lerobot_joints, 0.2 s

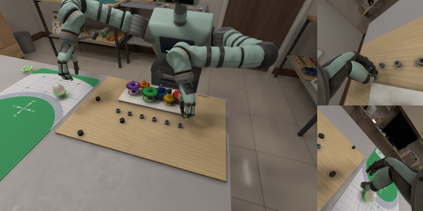R joints 144 95 -104 107 -114 74 -155, 634 -315 125, 0 0 -100, 100 -1 0, 28, tips 13 19 105, 20 60 105, 5 60 105. L joints 120 55 -78 104 115 -131 161, 629 130 51, 0 0 -100, -76 -65 0, 11, tips 13 -27 105, 21 -51 105, 5 -50 105. Torso joints 36. Base. Camera 1075 151 482, -71 -19 -67, -29 96 3
{"right_j1.pos": 143.5, "right_j2.pos": 94.6, "right_j3.pos": -104.5, "right_j4.pos": 107.1, "right_j5.pos": -114.2, "right_j6.pos": 73.7, "right_j7.pos": -155.5, "right_grip.pos": 35, "right_thumb_x.pos": 12.9, "right_thumb_y.pos": 18.9, "right_thumb_z.pos": 104.8, "right_index_x.pos": 20.3, "right_index_y.pos": 59.7, "right_index_z.pos": 105.4, "right_middle_x.pos": 5.4, "right_middle_y.pos": 60.2, "right_middle_z.pos": 105.1, "left_j1.pos": 120.1, "left_j2.pos": 55.0, "left_j3.pos": -77.9, "left_j4.pos": 104.3, "left_j5.pos": 114.8, "left_j6.pos": -131.3, "left_j7.pos": 160.6, "left_grip.pos": 14, "left_thumb_x.pos": 12.8, "left_thumb_y.pos": -26.8, "left_thumb_z.pos": 104.5, "left_index_x.pos": 20.7, "left_index_y.pos": -51.1, "left_index_z.pos": 105.5, "left_middle_x.pos": 5.3, "left_middle_y.pos": -50.3, "left_middle_z.pos": 105.4, "t1.pos": 36.4, "forward.pos": 0.0, "left.pos": 0.0, "turn_left.pos": 0.0}

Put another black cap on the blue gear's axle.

{"right_j1.pos": 143.4, "right_j2.pos": 94.5, "right_j3.pos": -104.5, "right_j4.pos": 107.0, "right_j5.pos": -114.2, "right_j6.pos": 73.5, "right_j7.pos": -155.4, "right_grip.pos": 36, "right_thumb_x.pos": 12.7, "right_thumb_y.pos": 19.0, "right_thumb_z.pos": 104.9, "right_index_x.pos": 20.3, "right_index_y.pos": 59.7, "right_index_z.pos": 105.4, "right_middle_x.pos": 5.5, "right_middle_y.pos": 60.2, "right_middle_z.pos": 105.1, "left_j1.pos": 121.9, "left_j2.pos": 55.4, "left_j3.pos": -73.8, "left_j4.pos": 106.8, "left_j5.pos": 117.1, "left_j6.pos": -132.7, "left_j7.pos": 155.5, "left_grip.pos": 0, "left_thumb_x.pos": 13.7, "left_thumb_y.pos": -32.8, "left_thumb_z.pos": 103.1, "left_index_x.pos": 20.0, "left_index_y.pos": -47.6, "left_index_z.pos": 104.5, "left_middle_x.pos": 5.3, "left_middle_y.pos": -48.5, "left_middle_z.pos": 104.6, "t1.pos": 36.7, "forward.pos": 0.0, "left.pos": 0.0, "turn_left.pos": 0.0}
